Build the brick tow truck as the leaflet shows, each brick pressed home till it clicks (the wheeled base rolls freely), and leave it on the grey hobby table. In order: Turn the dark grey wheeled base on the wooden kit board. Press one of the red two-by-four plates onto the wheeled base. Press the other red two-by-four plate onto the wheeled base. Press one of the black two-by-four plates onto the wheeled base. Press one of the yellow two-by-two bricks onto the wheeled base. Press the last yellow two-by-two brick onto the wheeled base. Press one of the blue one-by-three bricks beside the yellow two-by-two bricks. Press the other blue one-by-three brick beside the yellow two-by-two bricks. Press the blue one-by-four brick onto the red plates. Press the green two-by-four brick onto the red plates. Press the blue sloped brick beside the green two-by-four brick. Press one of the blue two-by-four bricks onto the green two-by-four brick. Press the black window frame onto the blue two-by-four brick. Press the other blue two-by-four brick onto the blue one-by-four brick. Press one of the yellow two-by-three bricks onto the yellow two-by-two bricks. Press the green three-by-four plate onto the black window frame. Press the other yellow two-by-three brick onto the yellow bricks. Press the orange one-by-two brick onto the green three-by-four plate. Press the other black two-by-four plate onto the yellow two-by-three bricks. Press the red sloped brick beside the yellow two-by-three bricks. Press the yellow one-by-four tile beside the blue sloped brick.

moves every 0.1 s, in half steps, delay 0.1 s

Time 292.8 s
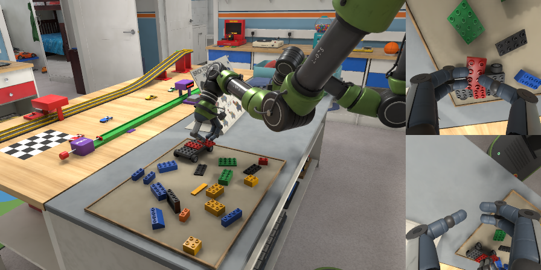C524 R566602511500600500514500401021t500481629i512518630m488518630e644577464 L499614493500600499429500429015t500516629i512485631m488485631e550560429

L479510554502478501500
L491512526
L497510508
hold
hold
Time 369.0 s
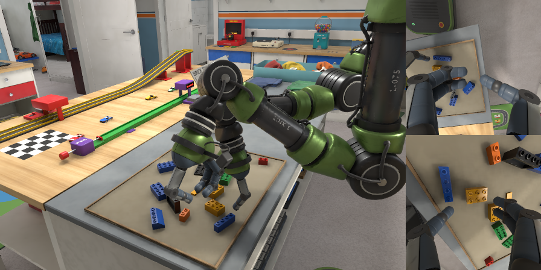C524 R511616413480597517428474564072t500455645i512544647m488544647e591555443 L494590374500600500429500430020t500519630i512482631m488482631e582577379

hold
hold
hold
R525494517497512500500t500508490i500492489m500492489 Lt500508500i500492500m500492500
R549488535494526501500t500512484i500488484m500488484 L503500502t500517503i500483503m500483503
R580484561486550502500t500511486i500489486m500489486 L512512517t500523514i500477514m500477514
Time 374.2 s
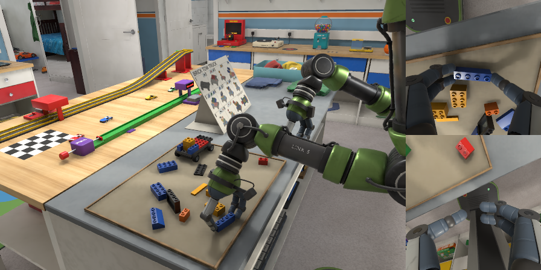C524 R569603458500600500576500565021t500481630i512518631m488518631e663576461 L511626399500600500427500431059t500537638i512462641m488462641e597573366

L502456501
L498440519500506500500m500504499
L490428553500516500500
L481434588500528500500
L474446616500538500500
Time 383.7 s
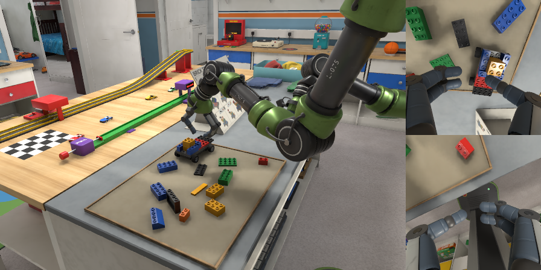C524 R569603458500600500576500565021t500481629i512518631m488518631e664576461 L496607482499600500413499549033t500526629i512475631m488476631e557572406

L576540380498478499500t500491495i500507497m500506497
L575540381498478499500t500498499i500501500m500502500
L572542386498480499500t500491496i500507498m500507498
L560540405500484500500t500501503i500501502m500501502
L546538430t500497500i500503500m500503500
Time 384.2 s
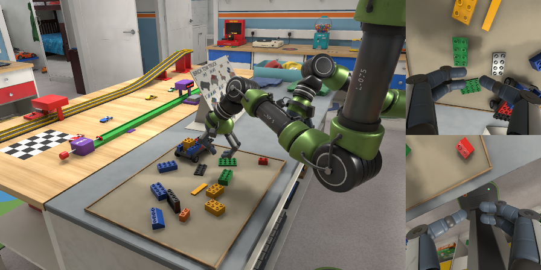C524 R569603458500600500576500565021t500481630i512518631m488518631e663576461 L511615459499600500407499536017t500516626i512483629m488483629e572577383

L526530459t500503503i500499502m500499502
L515524481i500499501m500499501
L505514494t500503502
hold
hold
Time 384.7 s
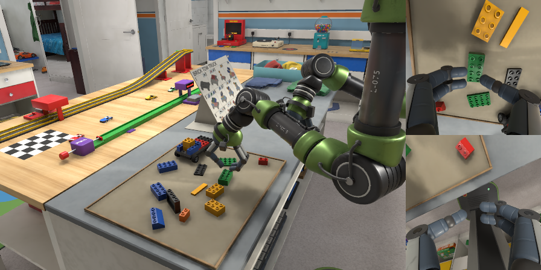C524 R569603458500600500576500565021t500481630i512518631m488518631e663576461 L516620452499600500406499533020t500519629i512482631m488482631e578577373

hold
hold
L500510500501500498500
L500522500
L500528500500498497500
L500526500
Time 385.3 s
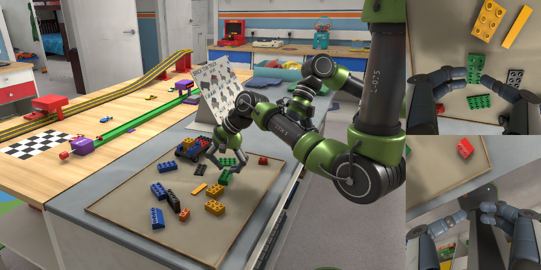C524 R569603458500600500576500565021t500481630i512518631m488518631e663576461 L516623452500600500406500533020t500520630i512482631m488482631e578577374

L501518498
L501512498
hold
hold
hold
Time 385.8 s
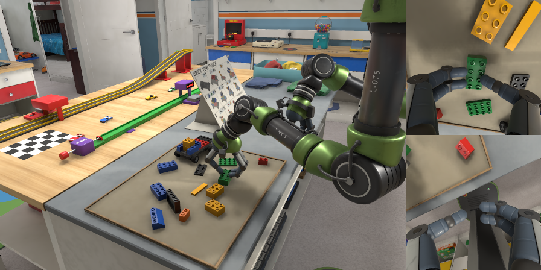C524 R569603458500600500576500565021t500481630i512518631m488518631e663576461 L515626452501600500405501532020t500520630i512482631m488482631e578577374

Lt500496500i500504500m500504500
Lt500495500i500505500m500505500
Lt500495500i500505500m500505500
Lt500499500i500505500m500505500
Lt500498499i500501499m500502499
Lt500496497i500503498m500503498
Lt500495497i500502498
L500494500i500503498
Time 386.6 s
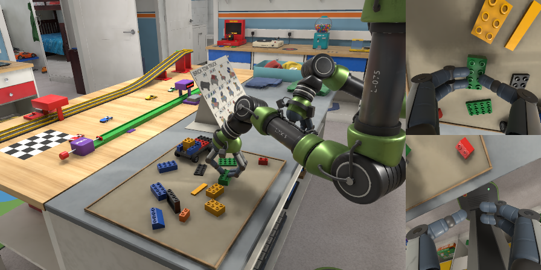C524 R569603458500600500576500565021t500481629i512518631m488518631e663576461 L516626452501600500405501532014t500517630i512485631m488485631e578577374

L501486498
L500466500
L498446506502498501500
L486428532502482501500
L472420564500460500500
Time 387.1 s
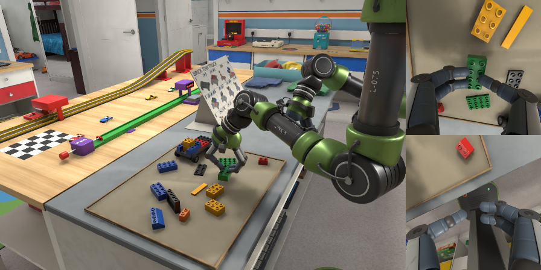C524 R569603458500600500576500565021t500481630i512518631m488518631e663576461 L515620452500600500405500532014t500517630i512485631m488485631e578577374

L457428596500434500500
L450442615500414500500
L447454626500400500500
L445458629502392501500
L443460628506392502500
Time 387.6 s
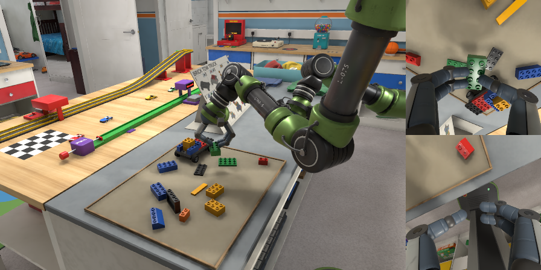C524 R569603458500600500576500565021t500481630i512518631m488518631e663576461 L506608472501600500402501481014t500517630i512485631m488485631e564575398

L443466628509396504500
L443482625509406504500
L448500618506422502500
L460524585500448497500
L476540547494472495500
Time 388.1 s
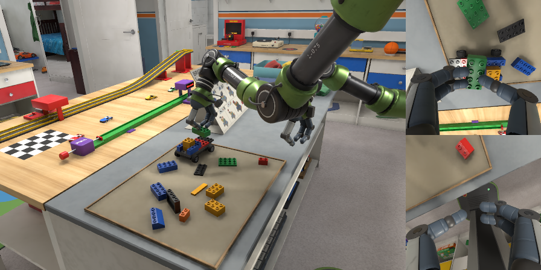C524 R569603458500600500576500565021t500481630i512518631m488518631e664576461 L495605498497600504434502425014t500517630i512485631m488485631e549558430

L492542517494490495500
L499530502495498496500
hold
L502506497
hold
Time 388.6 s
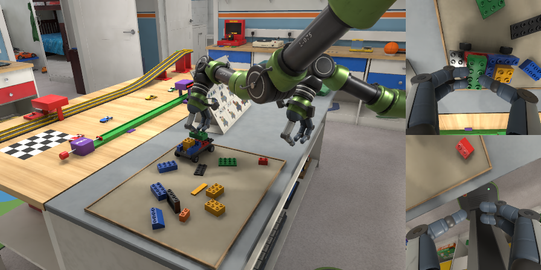C524 R569603458500600500576500565021t500481629i512518631m488518631e664576461 L493611502500600500440500420014t500517630i512485631m488485631e543549440

hold
hold
L495512494500498500500
L492522491500496500500
L490524490
L493516492
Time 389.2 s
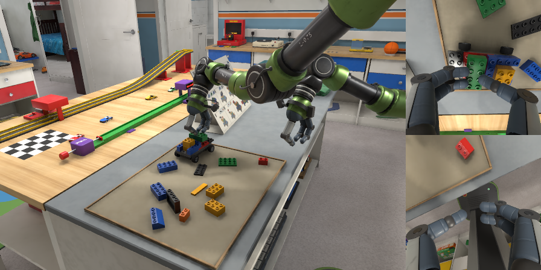C524 R569603458500600500576500565021t500481630i512518631m488518631e664576461 L492613502500600500441500419014t500517630i512485631m488485631e543548440

L496508495
L500504497
L501504496
L502504497
hold
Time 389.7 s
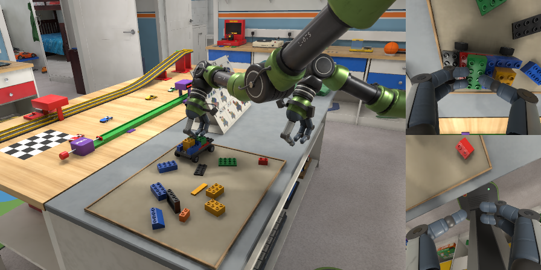C524 R569603458500600500576500565021t500481629i512518631m488518631e664576461 L491615501500600500442500419014t500517630i512485631m488485631e542548440

hold
hold
L501508498
L501512496
L501520496t500496499m500504498
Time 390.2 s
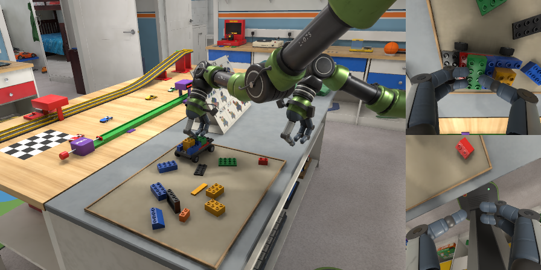C524 R569603458500600500576500565021t500481629i512518631m488518631e664576461 L491616501500600500442500419014t500517629i512485631m488485631e542548440

L502528494
L503534492
L503538492
L503534492
hold
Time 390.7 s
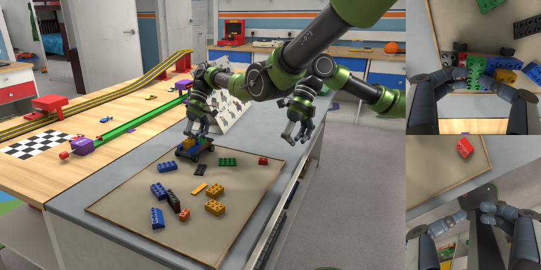C524 R570603458500600500576500565021t500481630i512518631m488518631e663576461 L491617501499600501442500419015t500516628i512484630m488484631e542547440

L502524494
L502514494
L501506496
L501498496
hold
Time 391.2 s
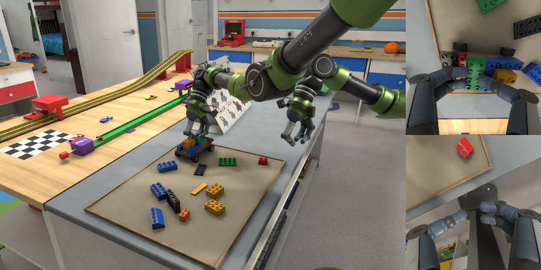C524 R569603458500600500576500565021t500481629i512518631m488518631e663576461 L491617501500600500442500419015t500516628i512484630m488484631e542548440

hold
L501500498t500496498
hold
hold
hold
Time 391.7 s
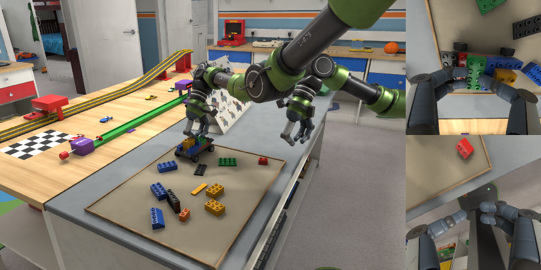C524 R569603458500600500576500565021t500481630i512518631m488518631e663576461 L491616501500600500442500419015t500516629i512484631m488484631e542548440

Lt500497499i500503499m500503499
L501498498t500499500i500501500m500501500
L501494498t500501500i500499500m500499500
L501486496t500503500i500497500m500497500
L498468486500502500500t500504500i500496500m500496500
L495452471500504500500t500504500i500495500m500495500
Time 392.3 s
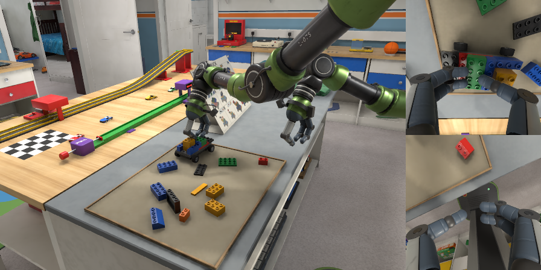C524 R569603458500600500576500565021t500481630i512518631m488518631e664576461 L491616501500600500442500419016t500517629i512484631m488484631e542548440

L484454435500508500500
L475468398500514500500t500502500
L466488369500522500500
L462498358500526500500m500500499
L463504357500530500500
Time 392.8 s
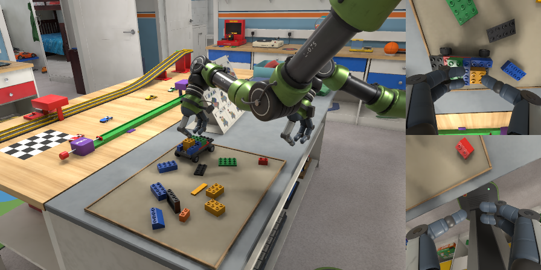C524 R569603458500600500576500565021t500481629i512518631m488518631e664576461 L488609488500600501436501423026t500522629i512479631m488479631e545558428

L463506357499532502500
L463508357499534502500
L463508357499536502500
L463508357499536502500
L463508357499536502500
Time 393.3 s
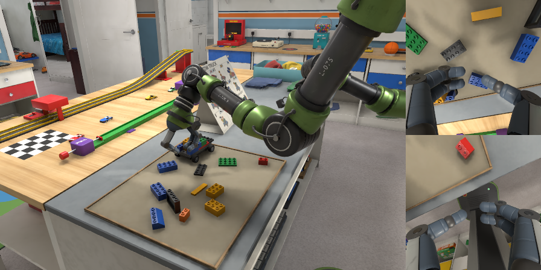C524 R569603458500600500576500565021t500481630i512518631m488518631e663576461 L480610459500600501421501439026t500522629i512479631m488479630e551570406

L465508358499536502500
L465508358499534502500
L465508358499532502500
L463510357500530500500
L464514359500528500500
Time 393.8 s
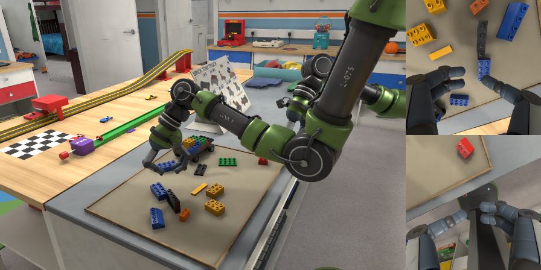C524 R569603458500600500576500565021t500481630i512518631m488518631e663576461 L472612430500600500408501461026t500522629i512479631m488479630e558575390

L466522366499524502500
L474534395499516502500
L484540432
L493538467499504502500
L498528486
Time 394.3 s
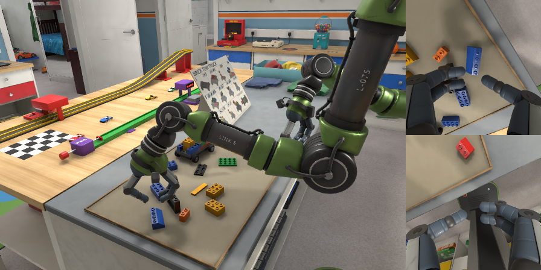C524 R569603457500600500576500565021t500481629i512518631m488518631e663576461 L466617406501600501403501475026t500522629i512479631m488479630e563576383

L501516496
hold
hold
hold
L502508501t500496500i500505499m500504500
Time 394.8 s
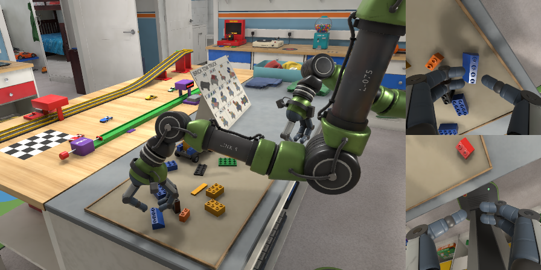C524 R569603458500600500576500565021t500481630i512518631m488518631e663576461 L465621404500600500403500476026t500522629i512479631m488479630e564576383

L503516502500498500500t500495500m500505500
L503524502i500505500
L503522502t500498499i500502499m500501499
L502518501t500493496i500506498m500505498
L503512500t500498499i500502499m500502499
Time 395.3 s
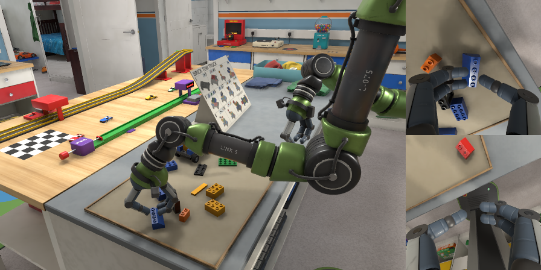C524 R569603458500600500576500565021t500481630i512518631m488518631e663576461 L465625404500600500403500475016t500517629i512484630m488484630e564576383

Lt500494497i500505498m500505498
Lt500503503i500498502m500499502
Li500498502m500499502
hold
Lt500501501
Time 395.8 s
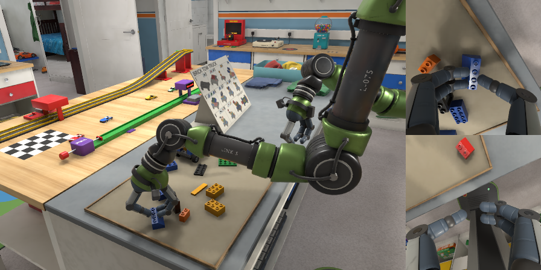C524 R569603458500600500576500565021t500481630i512518631m488518631e663576461 L465626404500600500403500475013t500516630i512485631m488486631e564576383

hold
Lt500495500i500505500m500505500
hold
Lt500495500i500505500m500505500
Lt500495500i500505500m500505500
Lt500495500i500505500m500505500
Lt500499499i500501499m500501499
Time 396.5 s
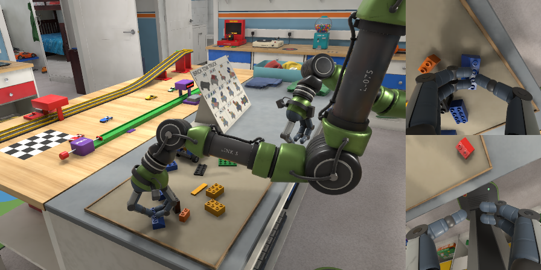C524 R569603458500600500576500565021t500481629i512518631m488518631e663576461 L465626404500600500403500475003t500511630i512490631m488491631e564576383

Lt500496497i500502498m500502498
Lt500495496m500503497
L500496500m500503498
L502490501t500496497
L502476501
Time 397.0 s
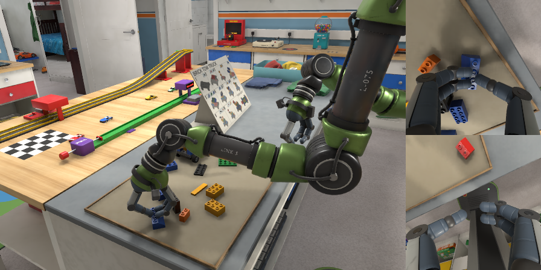C524 R569603458500600500576500565021t500481630i512518631m488518631e663576461 L465626404500600500403500475003t500511630i512490631m488491631e564576383

L503456500
L506434509
L510410530500496500500
L520410560500492500500
L528426592500486500500
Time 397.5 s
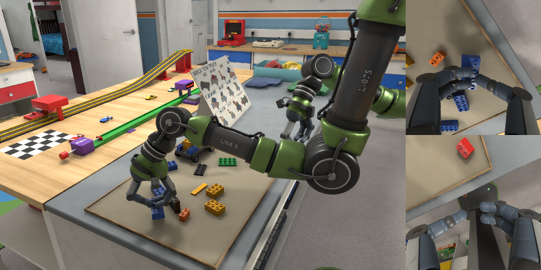C524 R569603458500600500576500565021t500481630i512518631m488518631e663576461 L466617406500600500403500475003t500511630i512491631m488491631e563576383

L538452615500480500500
L542470627500478500500
L542480633500474500500
L542486633501474498500
L542488633501472498500
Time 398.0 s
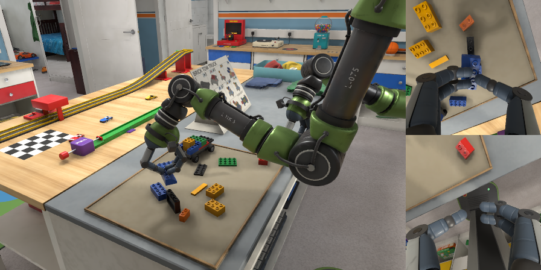C524 R569603458500600500576500565021t500481630i512518631m488518631e663576461 L472607428500600500407500463003t500511630i512491631m488491631e559575390

L542488633501470498500
L542486633502470501500
L542486633502468501500
L542486633503470502500
L542488633505470504500
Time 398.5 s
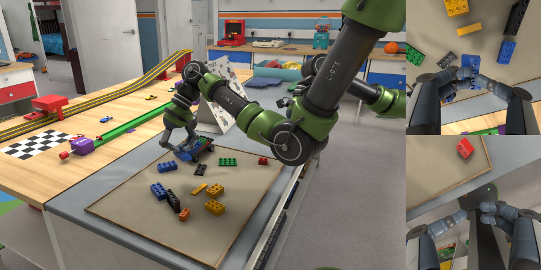C524 R569603458500600500576500565021t500481630i512518631m488518631e663576461 L481604455499600500417500444003t500511630i512491631m488491631e552571404

L542488633509470504500
L544488631511472506500
L544488631514474505500
L544488631512476504500
L542498630507478500500
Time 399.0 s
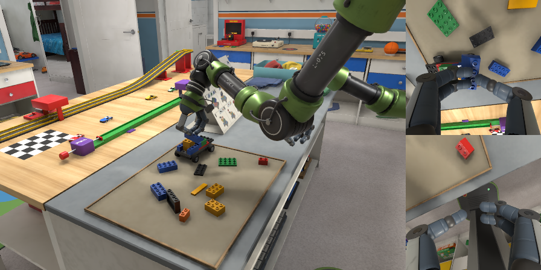C524 R569603458500600500576500565021t500481630i512518631m488518631e664576461 L489602482496600505430500428003t500511630i512491631m488491631e549564420

L539516627501480496500
L531536604493486492500
L520548566489492492500
L511548528489496492500
L505536506
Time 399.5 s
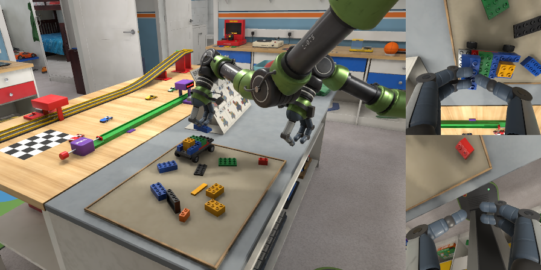C524 R569603458500600500576500565021t500481630i512518631m488518631e664576461 L496606506497600503440501420003t500511630i512491631m488491631e546549440

L501520498
L501508496498500499500
L500502497
L501500498
hold
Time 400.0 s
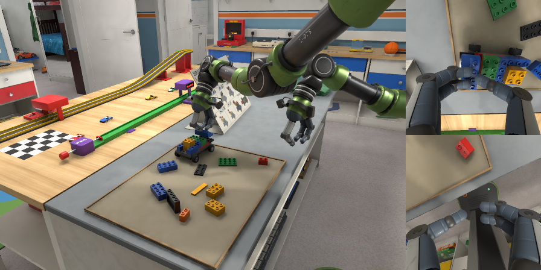C524 R569603458500600500576500565021t500481629i512518631m488518631e664576461 L496611507500600500441500420003t500511630i512491631m488491631e544545443

hold
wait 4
L501498496
hold
hold
hold
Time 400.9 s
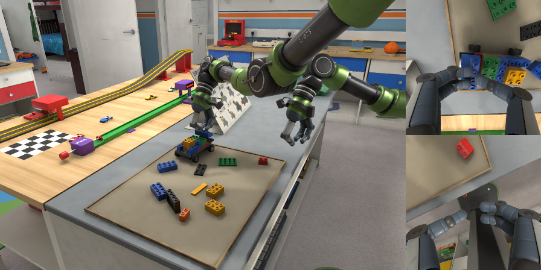C524 R569603458500600500576500565021t500481630i512518631m488518631e664576461 L496611506500600500441500420003t500511630i512491631m488491631e544546443

L494510495501500498500
L489520492
L489522492
L493516492
L496508495
L500506497
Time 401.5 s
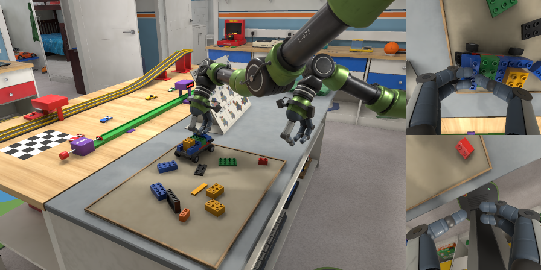C524 R569603458500600500576500565021t500481630i512518631m488518631e664576461 L495615506500600500440500420003t500511630i512491631m488491631e543545443

L500504497
L501504498
hold
hold
hold
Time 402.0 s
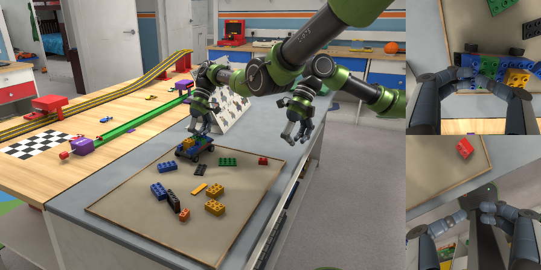C524 R569603458500600500576500565021t500481630i512518631m488518631e664576461 L495616505500600500441500420003t500511630i512491631m488491631e543545443

L501506498
L501514496
L502522494
L502530494
L503538492
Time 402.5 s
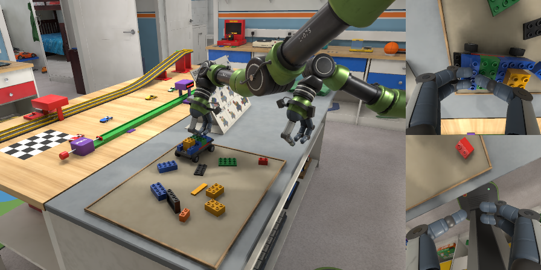C524 R569603458500600500576500565021t500481630i512518631m488518631e664576461 L495616506500600501441500420003t500511629i512490630m488490631e543545443

L504544491500500497500
L504544491
L503542490
L502532491
L500520493
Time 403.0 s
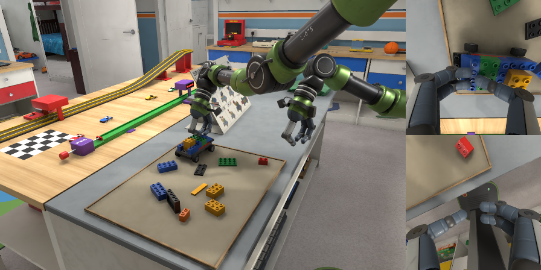C524 R570603457500600500576500565021t500481630i512518631m488518631e663575461 L495617506499600501441501420004t500511627i512490629m488490629e543544444

L500510493
L499502494
L501502496
L501502496
hold
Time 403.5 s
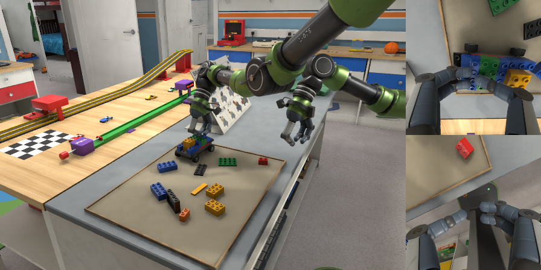C524 R569603458500600500576500565021t500481630i512518631m488518631e663576461 L495616506500600501441501420003t500511628i512490630m488490630e543545443

hold
hold
L500498497
L500492497
L500490497
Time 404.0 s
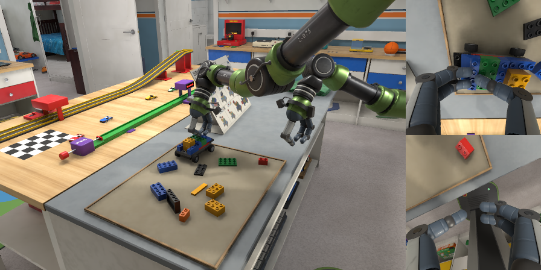C524 R569603458500600500576500565021t500481630i512518631m488518631e663576461 L495616505501600501441501420003t500511629i512490631m488490631e543545443

L501490498
L502492497i500502499
L502494497500498500500t500499499m500501499
L500498497t500499500i500501500
L500502497
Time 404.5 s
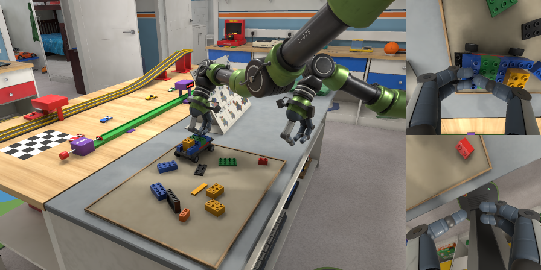C524 R569603458500600500576500565021t500481629i512518631m488518631e664576461 L495615505501600500441501419000t500509628i512492630m488492630e543545443

Lm500501500
L501504498m500501500
L501504498
L501504498t500499500i500501500m500501500
Li500501500
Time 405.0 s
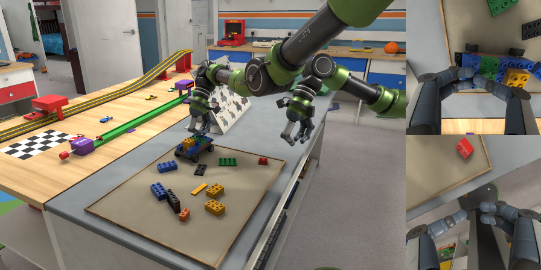C524 R569603458500600500576500565021t500481630i512518631m488518631e664576461 L495615505501600500441501419000t500508628i512493630m488493630e543545443

Lt500498499m500501500
L501498498i500501500m500501500
hold
Lt500498499m500501500
hold
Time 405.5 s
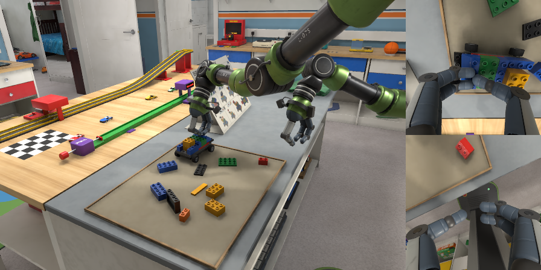C524 R569603458500600500576500565021t500481630i512518631m488518631e664576461 L495615505501600500441501419000t500507628i512494629m488494629e543545443

Li500501500
Lt500499500
hold
hold
hold
